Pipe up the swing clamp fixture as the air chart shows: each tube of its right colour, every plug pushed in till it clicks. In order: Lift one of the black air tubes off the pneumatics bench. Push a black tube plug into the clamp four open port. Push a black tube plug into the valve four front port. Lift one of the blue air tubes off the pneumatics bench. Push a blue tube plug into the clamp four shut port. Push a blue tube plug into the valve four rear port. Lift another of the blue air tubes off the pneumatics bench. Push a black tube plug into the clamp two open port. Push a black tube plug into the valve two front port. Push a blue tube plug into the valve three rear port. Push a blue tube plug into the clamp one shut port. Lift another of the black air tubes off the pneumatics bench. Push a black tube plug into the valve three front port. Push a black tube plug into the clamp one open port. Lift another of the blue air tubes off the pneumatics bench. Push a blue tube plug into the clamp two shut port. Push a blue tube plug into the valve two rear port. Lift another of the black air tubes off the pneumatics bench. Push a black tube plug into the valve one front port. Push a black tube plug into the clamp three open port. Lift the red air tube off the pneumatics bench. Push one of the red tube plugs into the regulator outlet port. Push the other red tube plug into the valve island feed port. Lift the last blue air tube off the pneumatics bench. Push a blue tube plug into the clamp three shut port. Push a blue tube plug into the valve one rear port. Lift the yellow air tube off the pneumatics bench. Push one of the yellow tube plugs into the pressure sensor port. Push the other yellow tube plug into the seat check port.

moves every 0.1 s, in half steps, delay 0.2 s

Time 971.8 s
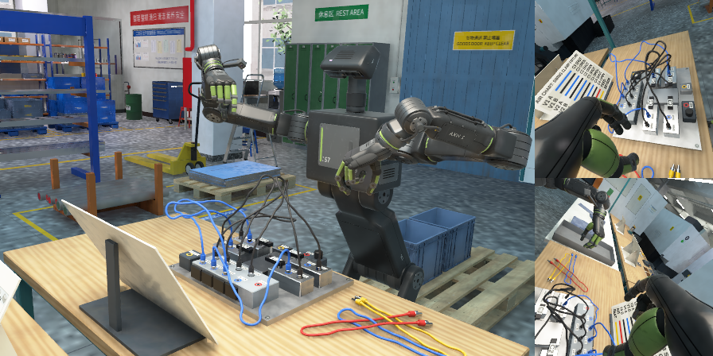C513 R475535608510596476537474411049t515503624i515590625m506544574r490540566l479539559e459540699 L560571537505597523598500478035t515478624i524428626m506428625r490460566l478461559e650547539

B489552478
B489556476
B489558476
B488560476
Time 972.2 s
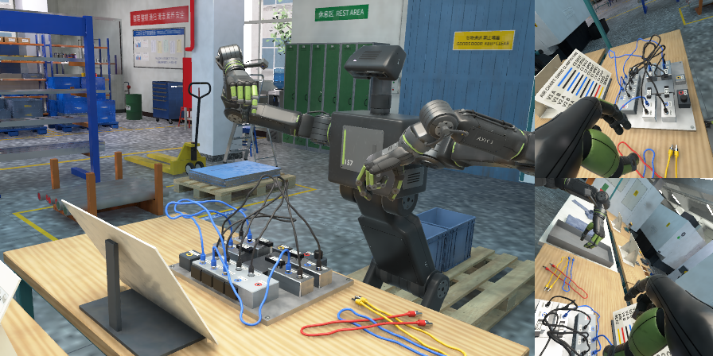C513 R491535601508597475531474409049t515503624i515590625m506544574r490540566l479539559e481540694 L571571525506597523596500472035t515478624i524428626m506428625r490460566l478461559e660547521

B488560475
B488558475
B489555477
B490551479
